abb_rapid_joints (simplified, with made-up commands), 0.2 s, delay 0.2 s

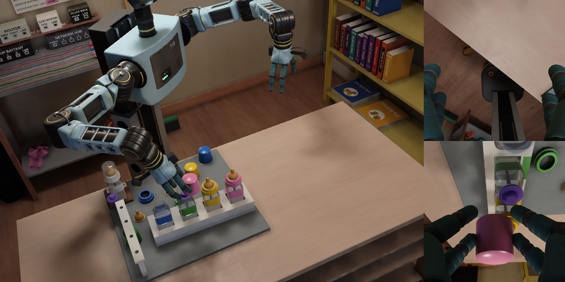R joints 62 96 -52 96 -69 83 44, 431 -473 212, 26 29 -92, -74 68 0, 34, tips 19 -25 131, 19 25 131, -19 28 131, -19 -28 131. L joints 105 21 -89 70 -79 100 -39, 539 91 254, 0 0 -100, 0 -100 0, 112, tips 19 66 131, 19 -66 131, -19 -66 131, -19 66 131. Torso joints 677. Base. Camera 1000 -1157 1107, -41 64 -64, 88 45 -11
T_ROB_R: MoveAbsJ [62.1,96.5,-52.4,95.8,-69.1,83.5,43.7], v10, fine, tool0;
T_ROB_R: g_MoveTo 34.0;
T_ROB_R: Set_thumb [18.6,-25.2,131.2];
T_ROB_R: Set_index [18.6,25.1,131.0];
T_ROB_R: Set_middle [-18.6,27.6,131.4];
T_ROB_R: Set_ring [-18.6,-27.6,131.3];
T_ROB_L: MoveAbsJ [105.2,20.6,-89.4,70.3,-78.5,100.4,-39.2], v10, fine, tool0;
T_ROB_L: g_MoveTo 111.7;
T_ROB_L: Set_thumb [18.6,66.1,131.0];
T_ROB_L: Set_index [18.6,-66.1,131.0];
T_ROB_L: Set_middle [-18.6,-66.1,131.0];
T_ROB_L: Set_ring [-18.6,66.1,131.0];
Set_torso [676.6];
Set_base [0.0,0.0,0.0];

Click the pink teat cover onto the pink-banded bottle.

T_ROB_R: MoveAbsJ [68.1,76.9,-51.0,98.7,-81.4,86.8,63.8], v400, fine, tool0;
T_ROB_R: g_MoveTo 34.3;
T_ROB_R: Set_thumb [18.6,-25.4,131.3];
T_ROB_R: Set_index [18.6,25.6,131.3];
T_ROB_R: Set_middle [-18.6,8.5,126.4];
T_ROB_R: Set_ring [-18.6,-9.6,126.3];
T_ROB_L: MoveAbsJ [105.2,20.7,-89.4,70.5,-78.5,100.3,-39.0], v10, fine, tool0;
Set_base [0.1,0.2,0.0];
